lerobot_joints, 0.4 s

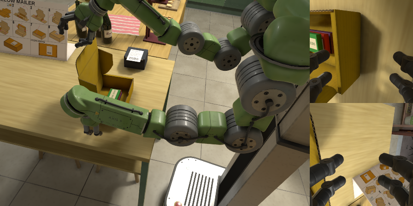R joints -24 33 67 28 24 -104 43, 717 47 1123, 66 13 -74, 73 15 67, 50, tips 19 -32 147, 18 33 146, -18 33 146, -18 -33 147. L joints 12 -3 75 32 77 -128 -38, 563 175 862, 10 -49 -87, -16 85 -50, 90, tips 18 53 147, 18 -53 147, -18 -53 147, -18 53 147. Torso joints 644. Base. Camera 219 668 1538, 17 -69 -70, -94 -33 9
{"right_j1.pos": -24.3, "right_j2.pos": 32.9, "right_j3.pos": 66.7, "right_j4.pos": 28.2, "right_j5.pos": 24.0, "right_j6.pos": -104.4, "right_j7.pos": 43.0, "right_grip.pos": 39, "right_thumb_x.pos": 18.7, "right_thumb_y.pos": -32.5, "right_thumb_z.pos": 146.5, "right_index_x.pos": 18.4, "right_index_y.pos": 33.1, "right_index_z.pos": 146.3, "right_middle_x.pos": -18.4, "right_middle_y.pos": 32.8, "right_middle_z.pos": 146.4, "right_ring_x.pos": -18.4, "right_ring_y.pos": -32.6, "right_ring_z.pos": 146.6, "left_j1.pos": 12.3, "left_j2.pos": -3.1, "left_j3.pos": 74.6, "left_j4.pos": 32.4, "left_j5.pos": 76.5, "left_j6.pos": -128.2, "left_j7.pos": -38.4, "left_grip.pos": 71, "left_thumb_x.pos": 18.5, "left_thumb_y.pos": 52.8, "left_thumb_z.pos": 146.7, "left_index_x.pos": 18.4, "left_index_y.pos": -53.2, "left_index_z.pos": 146.7, "left_middle_x.pos": -18.4, "left_middle_y.pos": -53.4, "left_middle_z.pos": 146.7, "left_ring_x.pos": -18.4, "left_ring_y.pos": 52.7, "left_ring_z.pos": 146.7, "t1.pos": 643.7, "forward.pos": 0.0, "left.pos": 0.0, "turn_left.pos": 0.0}

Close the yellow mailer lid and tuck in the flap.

{"right_j1.pos": -25.2, "right_j2.pos": 17.0, "right_j3.pos": 74.8, "right_j4.pos": 38.7, "right_j5.pos": 21.8, "right_j6.pos": -101.8, "right_j7.pos": 42.0, "right_grip.pos": 39, "right_thumb_x.pos": 18.7, "right_thumb_y.pos": -32.7, "right_thumb_z.pos": 146.6, "right_index_x.pos": 18.4, "right_index_y.pos": 33.4, "right_index_z.pos": 146.3, "right_middle_x.pos": -18.4, "right_middle_y.pos": 33.1, "right_middle_z.pos": 146.5, "right_ring_x.pos": -18.4, "right_ring_y.pos": -32.5, "right_ring_z.pos": 146.7, "left_j1.pos": 12.3, "left_j2.pos": -3.3, "left_j3.pos": 70.8, "left_j4.pos": 33.7, "left_j5.pos": 74.1, "left_j6.pos": -124.4, "left_j7.pos": -41.6, "left_grip.pos": 71, "left_thumb_x.pos": 18.5, "left_thumb_y.pos": 52.9, "left_thumb_z.pos": 146.7, "left_index_x.pos": 18.4, "left_index_y.pos": -53.6, "left_index_z.pos": 146.8, "left_middle_x.pos": -18.4, "left_middle_y.pos": -53.7, "left_middle_z.pos": 146.7, "left_ring_x.pos": -18.4, "left_ring_y.pos": 53.1, "left_ring_z.pos": 146.7, "t1.pos": 643.6, "forward.pos": 0.0, "left.pos": 0.0, "turn_left.pos": 0.0}
